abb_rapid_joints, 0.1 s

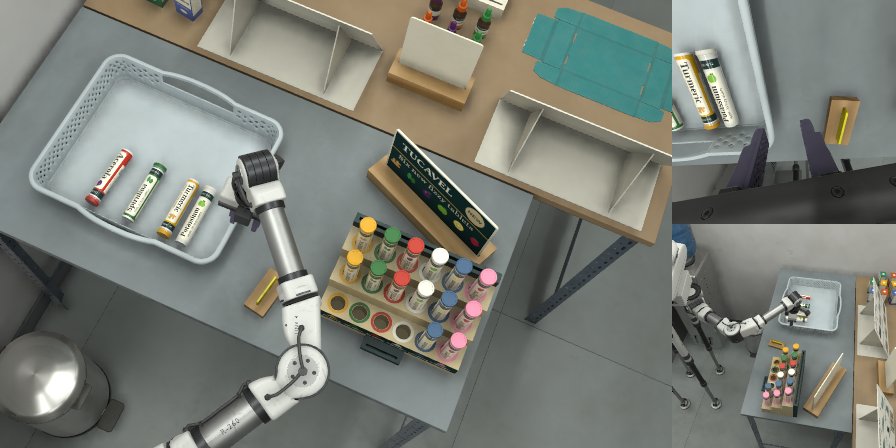R joints 50 96 -80 80 -77 100 40, 802 -68 1018, -7 13 -99, -13 -98 -11, 35. Torso joints 646. Base. Camera 244 -262 2494, 37 1 -93, 19 -98 7
MoveAbsJ [49.6,96.1,-80.4,79.9,-77.1,100.3,40.3], vmax, fine, tool0;
g_MoveTo 35.0;
Set_torso [645.9];
Set_base [0.0,0.0,0.0];

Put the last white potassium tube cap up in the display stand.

MoveAbsJ [39.3,96.0,-84.8,69.9,-76.6,101.3,41.4], vmax, fine, tool0;
Set_base [0.1,0.0,0.0];
